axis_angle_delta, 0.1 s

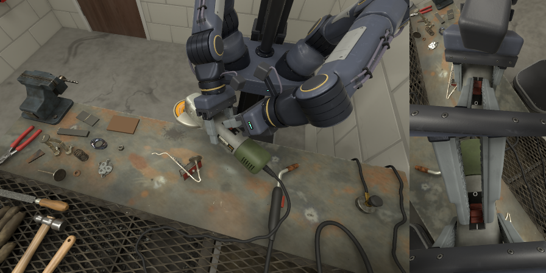R 567 -86 1070, 46 34 -82, 83 -48 27, 64. L 562 -68 1125, -17 -66 -73, -83 49 -25, 15. Camera 866 -49 1549, -49 -15 -86, -26 97 -2

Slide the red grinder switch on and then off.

right position: -0.1 0.0 0.5; rotation: -0.99 -0.10 0.02 0.3; gripper: 5.4
left position: -0.1 -0.1 0.0; rotation: -0.80 0.41 -0.44 0.2; gripper: 0.0
